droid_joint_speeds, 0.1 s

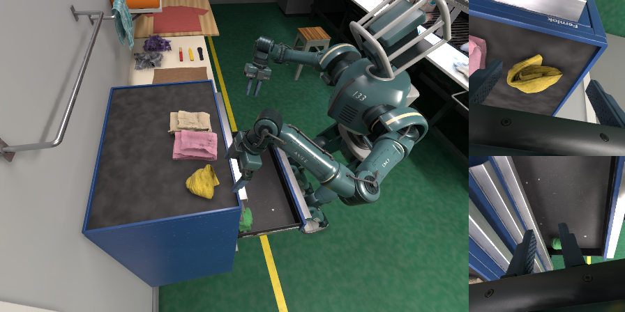R joints 61 54 -37 119 84 -102 -37, 435 -221 961, 25 25 -94, -97 1 -25, 30. L joints 94 37 -65 73 72 -97 31, 620 258 1048, 40 -2 -92, 1 100 -1, 110. Torso joints 302. Base. Camera 712 651 1639, -15 -60 -79, -98 19 4

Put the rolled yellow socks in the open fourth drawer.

[-0.02, 0.00, -0.01, 0.00, -0.01, 0.02, -0.01, 0.73, 0.16, -0.66, -0.04, -1.37, -0.18, 0.30, -0.66, 0.00, 0.007, 0.000, 0.000, 0.00]
